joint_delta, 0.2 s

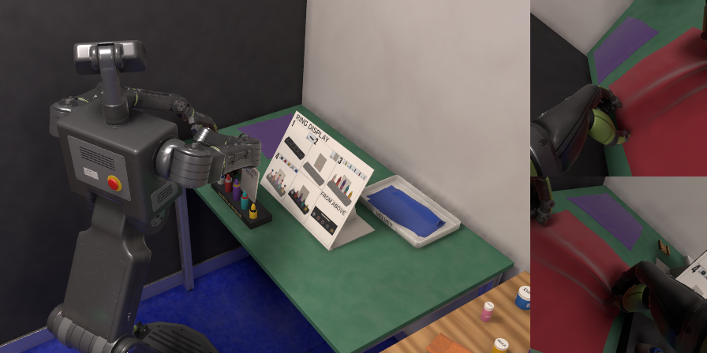R joints 67 0 -99 63 -148 75 -75, 566 26 16, 4 4 -100, 91 -42 2, 0, tips 17 40 124, 22 54 124, 4 50 121, -12 55 122, -27 57 109. L joints 73 26 -103 46 98 -28 -12, 669 207 28, 3 4 -100, -88 48 -1, 47, tips 15 -16 124, 21 -78 125, 4 -77 125, -12 -78 121, -27 -80 109. Torso joints 479. Base. Camera -965 -1038 1347, 69 41 -59, 51 -86 1

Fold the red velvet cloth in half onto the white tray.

R499505516508493510490501t501505498i499493497m500498499r499501499l500500500 L500495503492503496495499t500500500i500500500m500500500r500500500l500500500
